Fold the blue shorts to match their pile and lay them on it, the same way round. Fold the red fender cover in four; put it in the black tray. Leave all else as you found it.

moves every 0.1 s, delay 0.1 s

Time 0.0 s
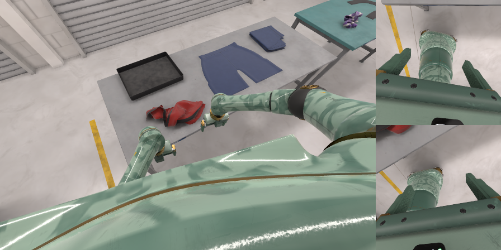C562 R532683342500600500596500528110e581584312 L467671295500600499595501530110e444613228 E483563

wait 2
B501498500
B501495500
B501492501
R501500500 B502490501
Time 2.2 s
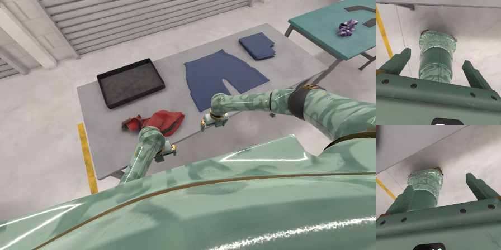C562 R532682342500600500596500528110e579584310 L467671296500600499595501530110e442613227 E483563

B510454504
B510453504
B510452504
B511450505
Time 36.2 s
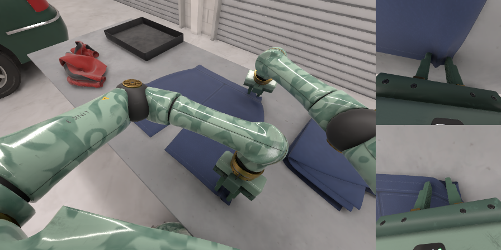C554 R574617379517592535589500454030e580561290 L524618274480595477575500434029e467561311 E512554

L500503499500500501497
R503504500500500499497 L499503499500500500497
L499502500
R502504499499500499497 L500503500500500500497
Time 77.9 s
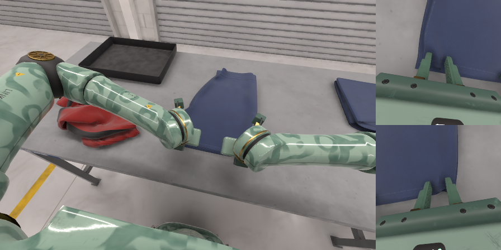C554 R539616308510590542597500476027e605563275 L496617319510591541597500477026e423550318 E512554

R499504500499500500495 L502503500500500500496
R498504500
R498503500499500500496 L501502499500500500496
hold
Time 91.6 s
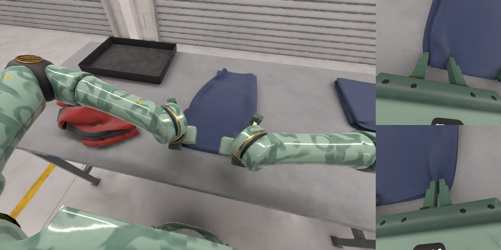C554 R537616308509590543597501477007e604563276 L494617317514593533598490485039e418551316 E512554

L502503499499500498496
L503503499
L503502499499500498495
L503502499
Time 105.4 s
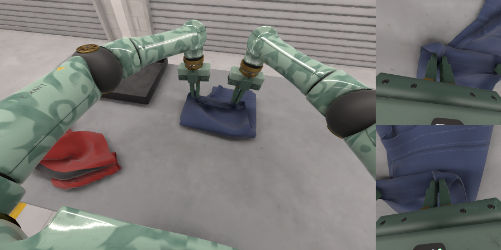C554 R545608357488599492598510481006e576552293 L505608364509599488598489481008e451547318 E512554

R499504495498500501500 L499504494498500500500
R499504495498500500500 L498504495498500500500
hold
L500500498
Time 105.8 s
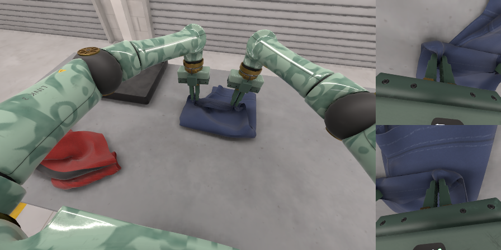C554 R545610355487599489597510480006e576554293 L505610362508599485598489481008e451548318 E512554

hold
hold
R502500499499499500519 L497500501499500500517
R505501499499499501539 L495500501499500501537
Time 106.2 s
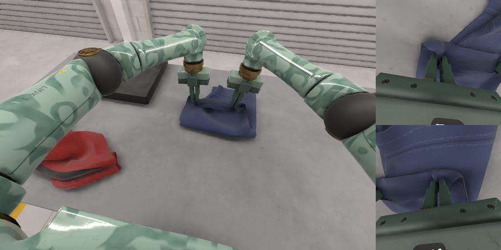C554 R545610355487599489597510480006e576554293 L505611362508599485598489481008e451548318 E512554

R506500500 L494500502
R507498501500500500525 L494498504500500500520
R507497503 L495497506
R505495505501500499510 L496495507501500500510
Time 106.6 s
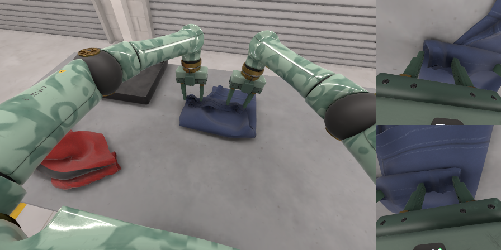C554 R547611355487598488598511481060e576553293 L502611363507598484598490481060e451548318 E512554

R503490507503500498500 L499491507503500499500
R502485507505500495500 L501485507506500499500
R501480503508500494500 L502480504509499499500
R500478498509501494500 L501477499510499498500
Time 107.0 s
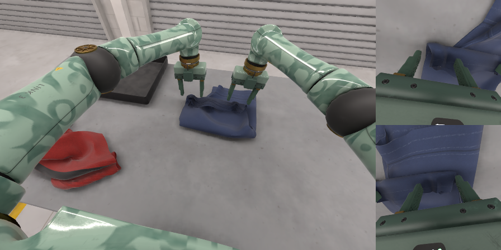C554 R549607358490599492598508481070e575551293 L502607366508599488598490480070e450546319 E512554

R500485496506501496500 L501485497506499498500
hold
hold
R500500500
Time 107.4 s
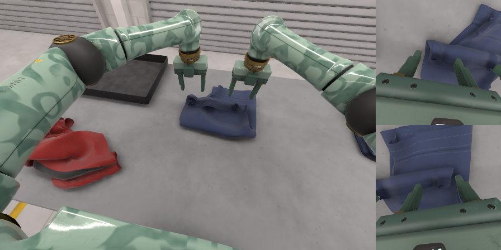C554 R549601357496600501598504481070e582549292 L502601367510599498598490481070e443543320 E512554

hold
hold
R499499499 L500499499
R499498499 L500499498
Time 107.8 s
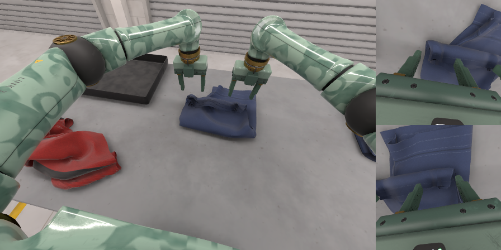C554 R549601357496600500598504481070e582549292 L502601367510599498598490481070e443543320 E512554

hold
hold
hold
R497500493500500500490 L501500492500500500490
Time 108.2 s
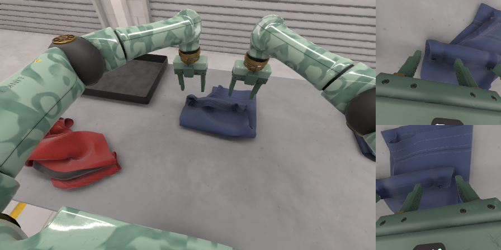C554 R549600357496600500598504481070e582549292 L502601366510599498598490481070e443543320 E512554

R495500486 L502500483
R493501481500500499500 L503501477501500500500
R493502479 L504503475
R494504480500500499500 L503505476
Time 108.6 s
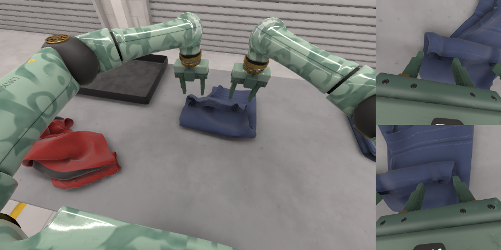C554 R547601352497600500598503481060e586549290 L503601360510599498598490481060e439543320 E512554

R495506484500500499500 L501508480
R496511488 L501513484
R497516491 L500517489
R499517494 L500516493
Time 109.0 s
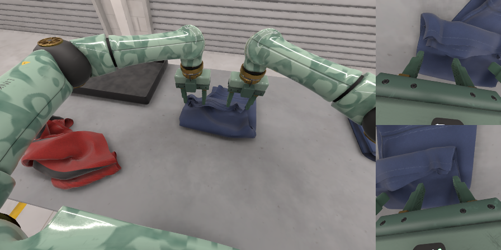C554 R545604345498600501598502481060e590551288 L504605352510599499598490481060e435545320 E512554

R499513496 L500513495
R499506498 L499507498
hold
hold
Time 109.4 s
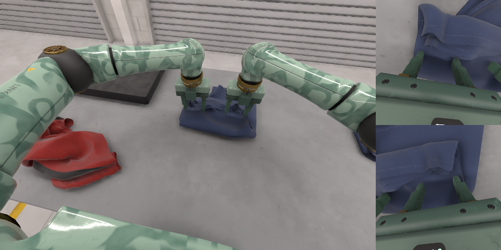C554 R544610343498600500598502481060e590555287 L504611350510599498598490481060e434548319 E512554

hold
hold
hold
R501500500 L501499500
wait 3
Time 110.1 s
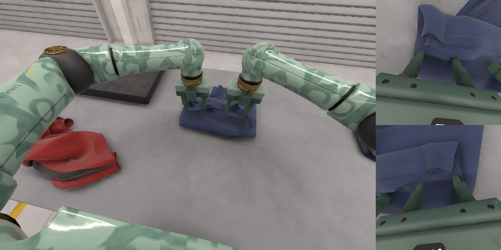C554 R544610344498600500598502481060e590555287 L504611350510599498598490481060e434548319 E512554

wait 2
R499501499 L500501500
R499503499 L499503499
R499504499 L499504499
R500503499 L500504499
R500503500 L500504499
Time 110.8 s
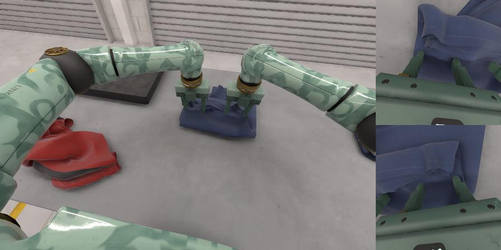C554 R544611344498600500598502481060e590556287 L504612350510599498598490481060e434549319 E512554

R500503500 L500503499
R499503499 L500503500
R500504499 L500503500
R500504499 L500504499
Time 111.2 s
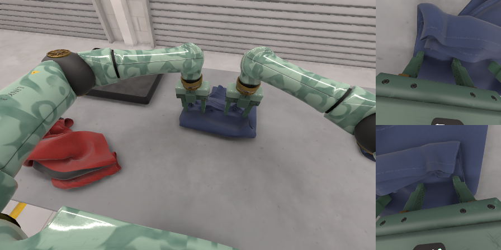C554 R544613344498600500598502481060e590556287 L504614350510599498598490481060e435550319 E512554

R500503499 L500504499
R499503499 L500504499
R500504499 L500503499500501500500
R500504499 L500503499
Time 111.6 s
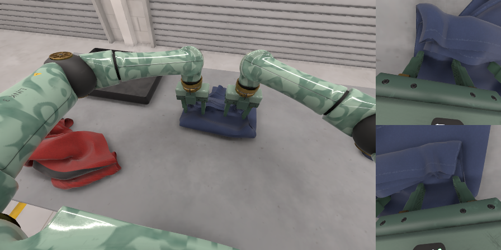C554 R544615343498600500598502481060e590558287 L504616350510599498598490481060e435551319 E512554

R500503500 L500504500
hold
R500499499 L500498499
hold
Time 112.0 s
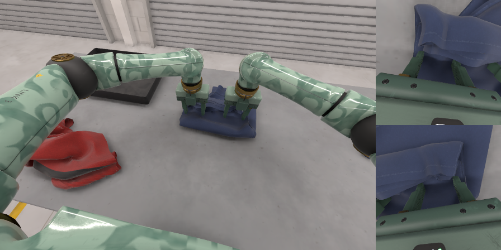C554 R544616344498600501598502481060e589558287 L504617350510599498597490480059e435552319 E512554

hold
hold
L500500500
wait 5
R500497502500501500490 L500497502500499499490
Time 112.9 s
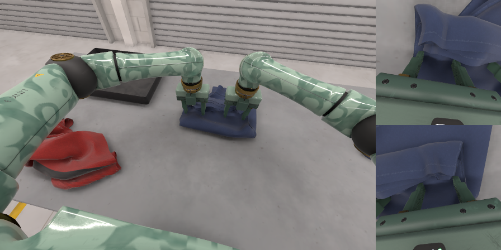C554 R544616343498600500598502481060e590558286 L504616350510599498597490480060e435551319 E512554

R500495504 L500495504
R500496506 L500497506
R500499507 L501499508
R500499508501500500500 L502499510501500500500
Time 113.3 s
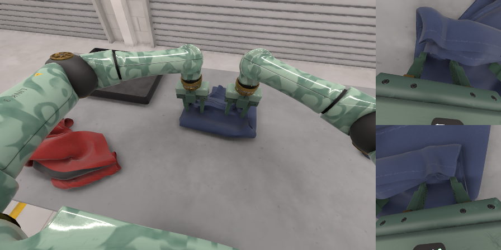C554 R544614345498600500598502480050e589557287 L504615352511599498598489481050e435551319 E512554

R501499509 L502499510
R502499510502500500500 L502499510
R502500510 L501500511501500500500
R501500510 L502500512502500500500
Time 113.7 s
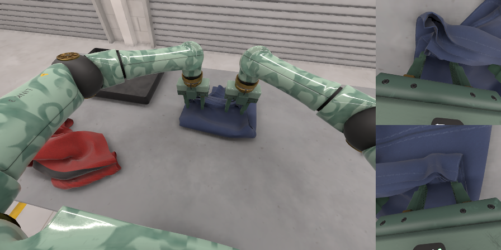C554 R545614350498600502598502480050e586557288 L505615356511599499598489481050e438551319 E512554

R502499511501500499500 L502499512
R502499512 L502499512501499499500
R502499512502500500500 L502499513
R503499513 L502499514502500500500
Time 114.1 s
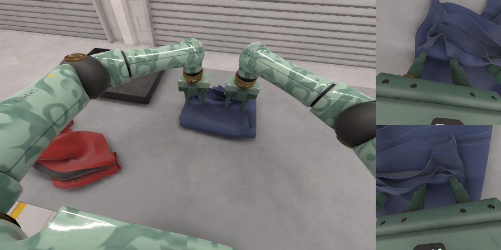C554 R546614355499600503598502480050e582557290 L506615362512599500598489481050e442551319 E512554

R503499513 L502499514
R503500512501500499500 L502499513
R503500511 L502499512501500500500
R502499509501500500500 L501499510
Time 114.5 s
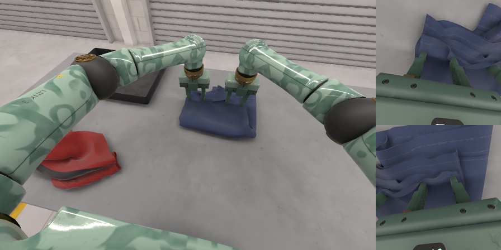C554 R547615360499600504598501480050e577556292 L507615368511599502598489481050e447552318 E512554

R501499506 L501499507
R501499503501500500500
L500500500501500499500
hold
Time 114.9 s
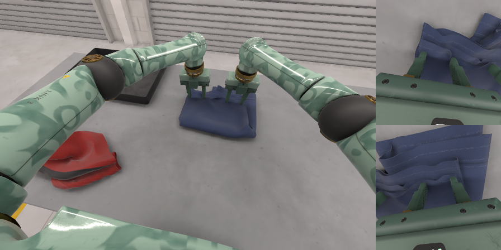C554 R548614363499600505598502480050e574555293 L507615371511599502598489481050e451551318 E512554

hold
hold
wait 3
R500488501503500499490 L499488501501500501510
R500478503505500499490 L498478501502501501500
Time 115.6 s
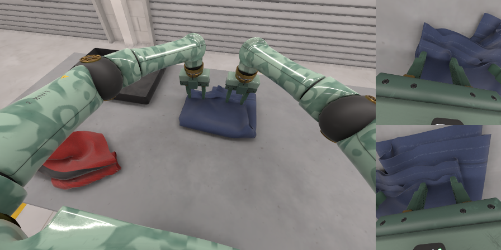C554 R548614363499600505598502480050e574555293 L507615371512599503597489481050e450552318 E512554

R499479504506500499490 L496475500502505500500
R498487505505500498480 L493479498503511500500
R498492506505500498500 L490483496503514501500
R498494507505500498500 L487486493502516501500
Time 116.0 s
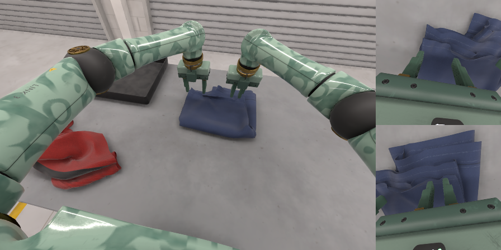C554 R547607365501599513598501481020e577552292 L505606371512599506596490472060e445547319 E512554

R498495507505500499500 L486488490502516500500
R497496507505500499500 L485491489503516500500
R497498506505500498500 L487494488503516501500
R498498505505500498500 L490495488502516501500
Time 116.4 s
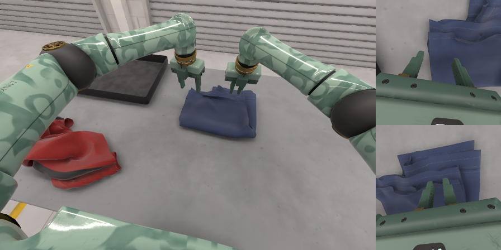C554 R547605368504598520598501480020e577552292 L499601367513599507586493450060e435546319 E512554

R498498504504500499500 L491496488503515500500
R498499504504500500500 L491496487503515500500
R497499504504500499500 L491497487503516500500
R498499504504500499500 L492498486503516500500e482499497
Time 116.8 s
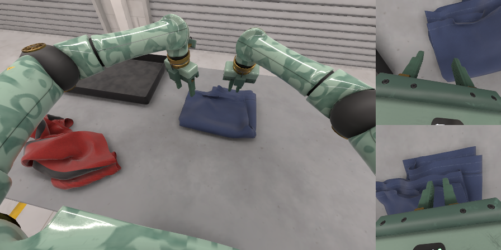C554 R545604370505596527598500480020e578552292 L495599362514599509572496431060e426546318 E512554

R498498504503500499500 L491498486504516500500
R499498504503500500500 L491497486504516500500
R498498503504500500500 L491497485503515500500
R498499503504500499500 L492498484503515500500
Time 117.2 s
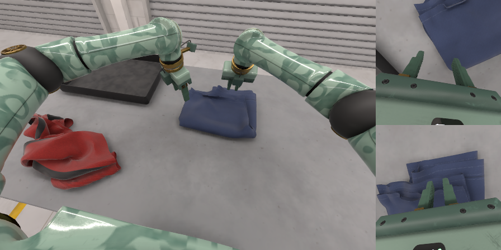C554 R545604372506595531598500480020e577552292 L491598356516598512553501415060e418547317 E512554

R498499503504500499500 L492499484504516499500
R498499503503500499500 L492499485504516499500
R498499502503500499500 L493499485503514500500
R498498502503500500500 L494499486502512500500
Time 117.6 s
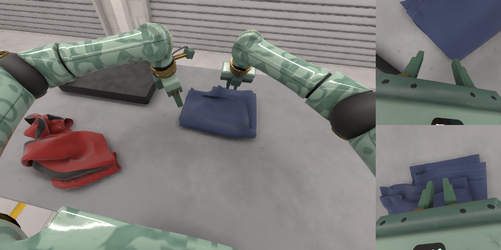C554 R544604374508593536598500480020e578553292 L488597349520597513531507405060e410548314 E512554

R499499501502500500500 L495499488502510500500
R500499500502500500500 L496499491502507500500
R500499500
L500499499500501500500
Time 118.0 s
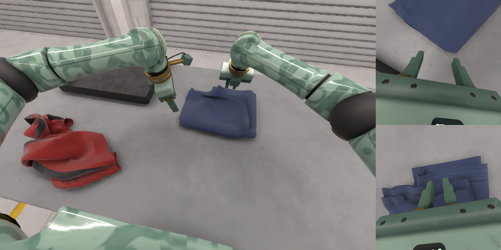C554 R543603375508591540598500480020e578553292 L486597344522597514516510402060e406549312 E512554

hold
L500500499
R500499499500499500540 L500500499500500500506
R501497495499496499540 L500500498500501500500
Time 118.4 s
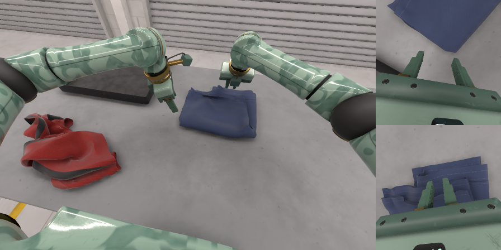C554 R543603375508591540598500480020e578553292 L485597344522597513515510402060e406549312 E512554

R503496489497493498526 L501499498
R505493484496490496500 L502499497501502499500
R505492481495487496500 L502500496501504499500
R504493480495485496500 L502501496501504499500
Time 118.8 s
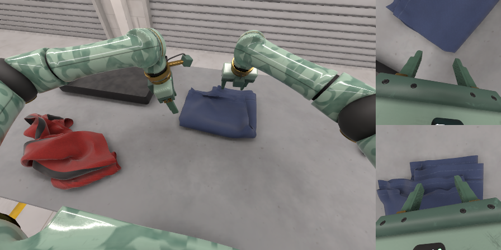C554 R545602371507592538599496490066e582552291 L486597344523596513514511401066e406549312 E512554

R504494480495485496500 L503500496501504498500
R505495481494485496500 L503500496501504498500
R505495481494485496500 L503501496501504499500
R504496480495486496500 L503502497501504499500
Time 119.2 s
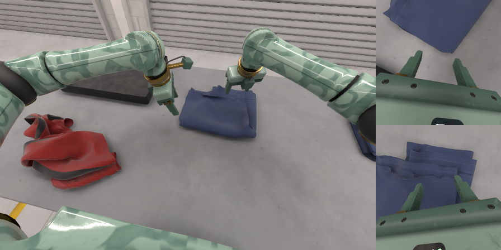C554 R547599362505595532599490513066e589551288 L487598342526596513508512401066e405551311 E512554

R503496480495486496500 L503501497501504499500
R503497481494485495500 L503501496501504498500
R503498482494485495500 L504502496501504498500
R502498482495486496500 L504502496501503499500
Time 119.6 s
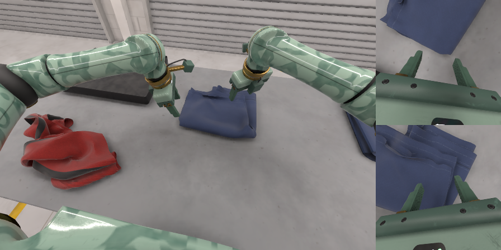C554 R548598354505597526592486536066e594550286 L488598341529595513502513401066e405552311 E512554

R502499482495486496500 L504502497501503499500
R501499482494486496500 L504502497501504499500
R501499483494486495500 L504502497501504499500
R502500483495487493500 L504502496501503499500
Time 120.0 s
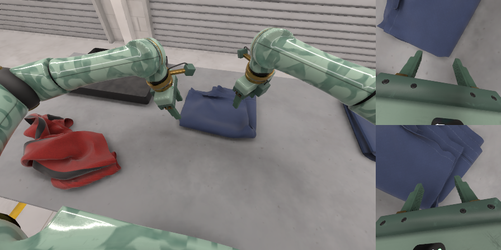C554 R549597346506598519581484556066e597549285 L490600340531594513496515401066e405554310 E512554

R502501483495487492500 L504502496501503499500
R501502483495487491500 L504503497501503499500
R500503484495488491500 L504503497501503499500
R501505484495488491500 L505503497501503499500
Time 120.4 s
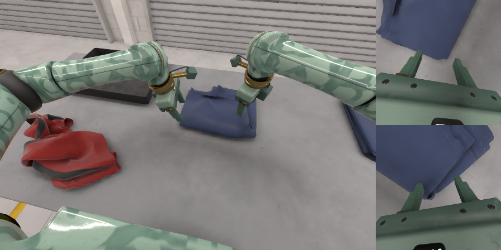C554 R550598339514598514566480573066e597547285 L492601338533594513492516402066e405555310 E512554

R501505484495488491500 L505504496501503499500
R501506484495488491500 L505505496500503499500
R500507485495488491500 L505505497500503499500
R500508485495487491500 L506505497501503499500
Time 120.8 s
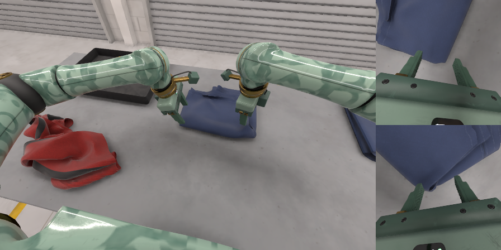C554 R550600332525596511548478585066e596546286 L494603337535593512487517402066e406557310 E512554

R499508485495487492500 L506505496501503499500
R499508487496489492500 L505504496501503500500
R499508489496490493500 L504504497501503500500
R499506491497492494500 L504503498
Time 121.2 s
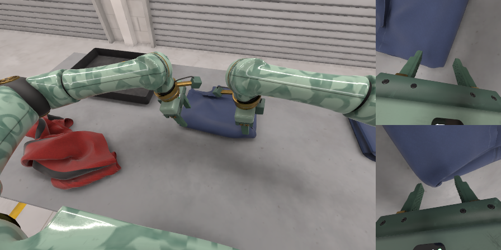C554 R550604326535593510528479594066e594546287 L497605336536593511483518403066e408559310 E512554

R499504493498495496500 L503502498500501499500
R500502496499498498500 L501501499
L500500500500500500500
hold
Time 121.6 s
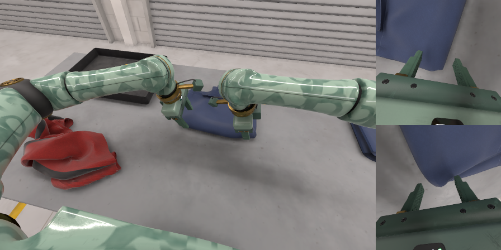C554 R550606323540591510519481596066e592547288 L498607335537592511481519404066e408560310 E512554

hold
R496501500 L500501499
R492502500 L500503499
R490504499 L500506499
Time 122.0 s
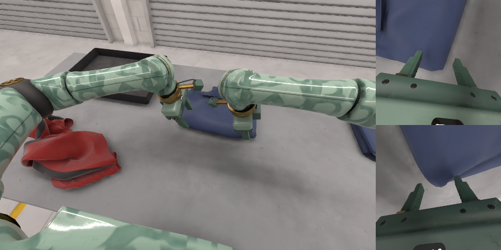C554 R549607323540591510519481596066e591547288 L498607335537592511481519404066e408560310 E512554

R490506499 L500508499
R494509499 L500509499
R497510499 L500510500
R499510499 L500510500
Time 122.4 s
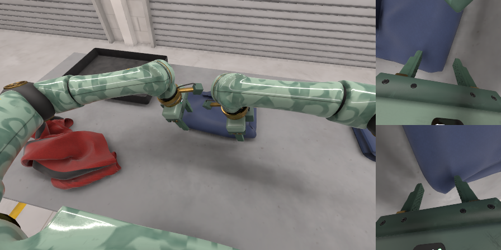C554 R545610323541591510519481596066e588549289 L498610335537592511481519404066e409562310 E512554

R500510499 L500509499
R500509499 L500507499
R500507499 L500505499
hold
